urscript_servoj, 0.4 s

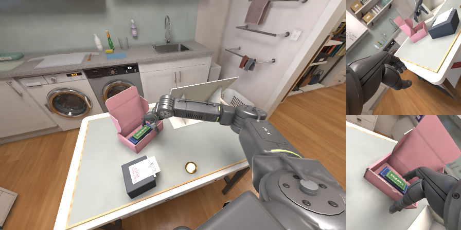R joints 64 47 -71 105 55 -60 30, 556 -141 929, 1 0 -100, 88 47 1, 80, tips 13 -7 104, 20 86 105, 6 85 105, -8 34 55, -18 32 50. L joints 86 115 -107 132 108 -26 -39, 347 352 951, 21 -15 -97, -79 55 -26, 28, tips 12 -19 105, 18 -60 105, 3 -60 105, -10 -60 103, -23 -62 91. Torso joints 726. Base. Head -28 42. Camera 126 -38 1403, 65 -35 -67, -47 -88 0
servoj([1.1197, 0.8286, -1.2433, 1.8324, 0.9542, -1.0504, 0.5318]) # right
rq_move(2) # right
set_thumb([0.013, -0.007, 0.104]) # right
set_index([0.020, 0.086, 0.105]) # right
set_middle([0.006, 0.085, 0.105]) # right
set_ring([-0.008, 0.034, 0.055]) # right
set_little([-0.018, 0.032, 0.050]) # right
servoj([1.5084, 2.0087, -1.8703, 2.2958, 1.8879, -0.4564, -0.6739]) # left
rq_move(166) # left
set_thumb([0.012, -0.019, 0.105]) # left
set_index([0.018, -0.060, 0.105]) # left
set_middle([0.003, -0.060, 0.105]) # left
set_ring([-0.010, -0.060, 0.103]) # left
set_little([-0.023, -0.062, 0.091]) # left
set_torso([0.726])
set_base([0.000, 0.000, 0.0000])
set_head([-0.4888, 0.7331])

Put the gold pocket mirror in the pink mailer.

servoj([0.9706, 1.1821, -1.2468, 2.1746, 1.0318, -0.8754, 0.3715]) # right
set_index([0.020, 0.086, 0.106]) # right
set_middle([0.006, 0.086, 0.105]) # right
servoj([1.5072, 2.0073, -1.8693, 2.2953, 1.8852, -0.4559, -0.6710]) # left
rq_move(168) # left
set_thumb([0.013, -0.018, 0.104]) # left
set_base([0.000, 0.000, 0.0005])
set_head([-0.4868, 0.7328])
